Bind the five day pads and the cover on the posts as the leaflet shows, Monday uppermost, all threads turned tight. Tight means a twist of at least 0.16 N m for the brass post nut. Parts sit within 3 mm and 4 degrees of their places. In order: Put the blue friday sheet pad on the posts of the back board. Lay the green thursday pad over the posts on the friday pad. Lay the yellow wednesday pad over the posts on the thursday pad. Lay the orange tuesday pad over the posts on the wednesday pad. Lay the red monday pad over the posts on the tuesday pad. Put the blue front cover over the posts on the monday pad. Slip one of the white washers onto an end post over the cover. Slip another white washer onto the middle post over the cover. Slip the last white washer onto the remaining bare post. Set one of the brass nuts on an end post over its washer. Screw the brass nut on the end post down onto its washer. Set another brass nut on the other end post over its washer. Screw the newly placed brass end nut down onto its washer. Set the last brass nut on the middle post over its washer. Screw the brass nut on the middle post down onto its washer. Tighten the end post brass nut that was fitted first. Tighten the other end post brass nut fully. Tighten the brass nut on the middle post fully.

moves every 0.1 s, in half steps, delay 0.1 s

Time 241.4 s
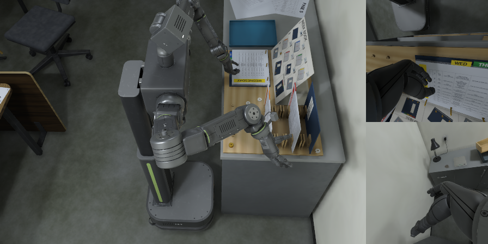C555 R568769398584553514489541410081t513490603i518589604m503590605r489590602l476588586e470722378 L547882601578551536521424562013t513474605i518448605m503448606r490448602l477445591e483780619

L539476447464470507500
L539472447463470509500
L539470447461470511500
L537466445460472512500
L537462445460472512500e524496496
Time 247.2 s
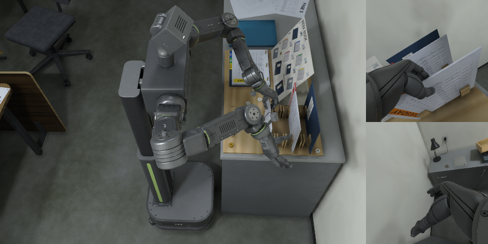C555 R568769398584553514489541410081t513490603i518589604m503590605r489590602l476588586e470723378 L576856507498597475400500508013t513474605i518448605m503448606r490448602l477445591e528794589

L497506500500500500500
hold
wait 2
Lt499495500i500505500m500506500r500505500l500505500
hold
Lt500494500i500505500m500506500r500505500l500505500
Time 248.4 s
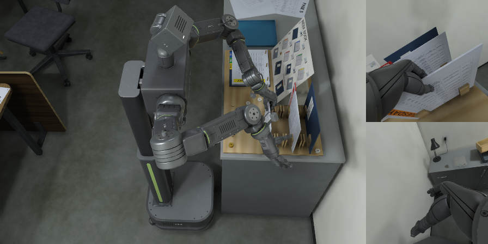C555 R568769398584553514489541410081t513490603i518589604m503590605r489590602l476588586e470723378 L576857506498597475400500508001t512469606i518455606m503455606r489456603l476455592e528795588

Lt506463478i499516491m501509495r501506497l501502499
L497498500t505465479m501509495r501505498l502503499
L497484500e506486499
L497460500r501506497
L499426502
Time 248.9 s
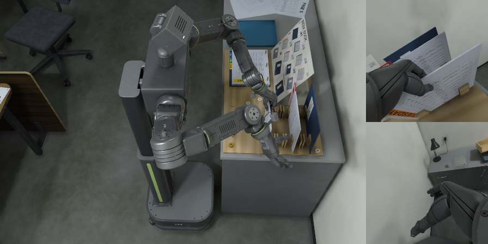C555 R568769398584553514489541410081t513490603i518589604m503590605r489590602l476588586e470723378 L576857506498597476400500509000t512467604i516456605m504456605r489456603l476456592e528795588

L499394502
L497370500
L497360500e510434510
L497356500e510426510
L497356500e510426503
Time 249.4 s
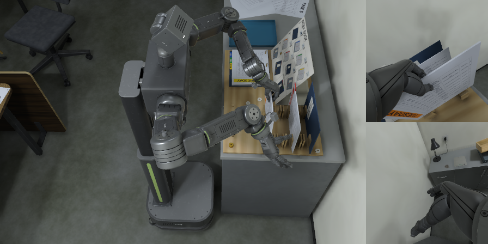C555 R568769398584553514489541410081t513490603i518589604m503590605r489590602l476588586e470723378 L576837506498597475400500508000t513466604i516455605m504456605r489457602l477458592e529785591

L495360506500502500500t503468481i500520490r500501500e504430505
L493368515502506501500i500522488m500509495
L485404536504516501500
L475458564507530501500t501470482r501502499
L465508587511540499500
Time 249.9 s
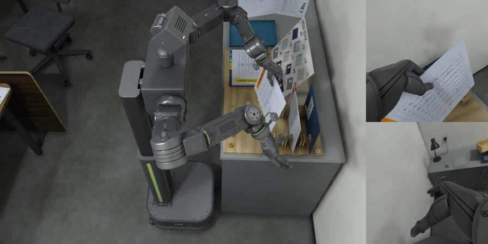C555 R568769398584553514489541410081t513490603i518589604m503590605r489590602l476588586e470723378 L575810508497597476401500511000t515464604i517453605m503456605r489459602l478459591e529771594

L461536599513544500500
L460546603514546501500
L458548604514546501500
L456548603516546502500
L454548601519546502500
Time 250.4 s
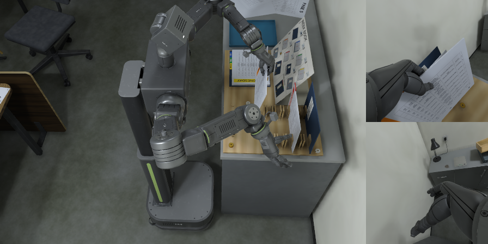C555 R568768398584553514490541410081t513490603i518589604m503590605r489590602l476588586e470723378 L568815528491599487409498540000t515464604i518453605m503456605r490459602l478459591e512772609

L453548603520544503500
L452548604520544503500
L449548605521544506500t500470482i498522489r500502499
L449546605522544507500
L448546604525544507500
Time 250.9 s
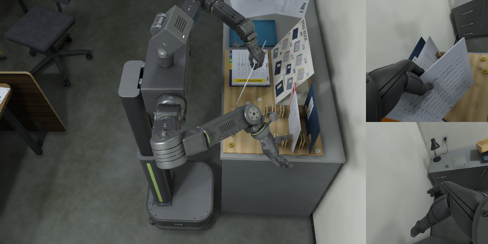C555 R568769398584553514489541410081t513490603i518589604m503590605r489590602l476588586e470723378 L558826550488599503426489566000t515464604i518453605m503456605r490458602l478459591e494772617

L445546604525542507500
L443546603527542508500
L440544603527540508500
L440542603529540508500
L439542602531540509500
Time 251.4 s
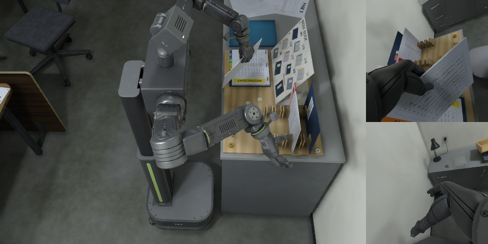C555 R568769398584553514489541410081t513490603i518589604m503590605r489590602l476588586e470723378 L547836572487596524449473582000t514465604i518453606m503456605r490458602l478459591e481771620

L440540597531538509500t499470482
L439538595533538510500
Re503500500 L442536592534536509500e460496502
L441534586535536507500
L446530580534536506500
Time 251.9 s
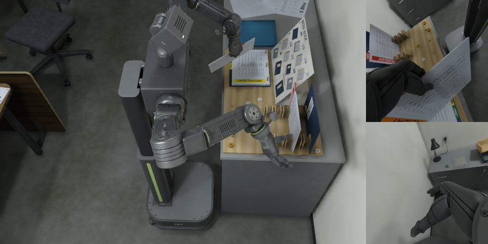C555 R568769398584553514489541410081t513490603i518589604m503590605r489590602l476588586e470723378 L535845594491588547475452584000t514465604i518454605m503456605r490458602l478459591e472769620

L451528570534536506500
L458524561535536504500
L464522553534536501500
L473520542536536500500
L480518535534536499500t499469482i498519490r501504498
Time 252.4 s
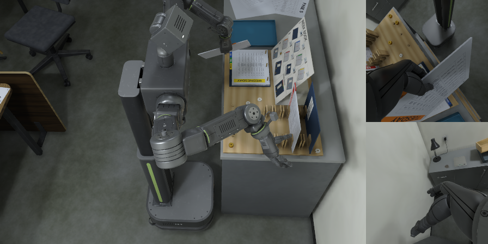C555 R568769398584553514489541410081t513490603i518589604m503590605r489590602l476588586e470723378 L526851609503574567497433574000t513466604i518455605m503456605r490457602l478459591e466767620

L488516526532538497500
L494516521531538493500
L501516516531538493500
L506516512529538492500
L511516509529540492500
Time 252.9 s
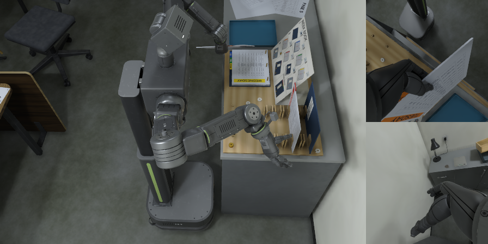C555 R568769398584553514489541410081t513490603i518589604m503590605r489590602l476588586e470723378 L524854616524556579513417555000t513466604i517455605m503456605r490458602l478459591e466767620

L515516507527540491500
L519516505526540490500
L519516505526540490500
L522516504523542490500
L525518504523542490500
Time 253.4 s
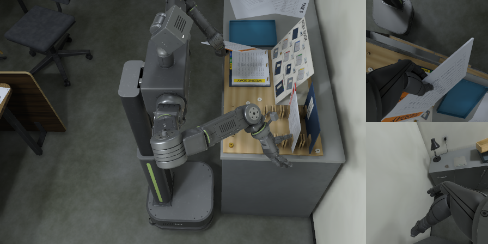C555 R568769398584553514489541410081t513490603i518589604m503590605r489590602l476588586e470723378 L529857618550539578520408533000t513466604i517455605m503456605r490458602l478459591e469768620

L528518504523544490500
L528518504523544490500
L530518503520544490500
L530518503519544492500
L532518504519544492500
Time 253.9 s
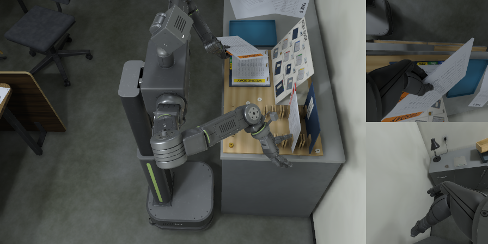C555 R568769398584553514489541410081t513490603i518589604m503590605r489590602l476588586e470723378 L536861619574523563521403511000t513466604i517455605m503456605r490458602l478459591e473771620

L532518504517544491500t500468481i499519490r500503499
L534518506517544491500
L535518504516546492500
L536518505516546492500
L536518505515546494500
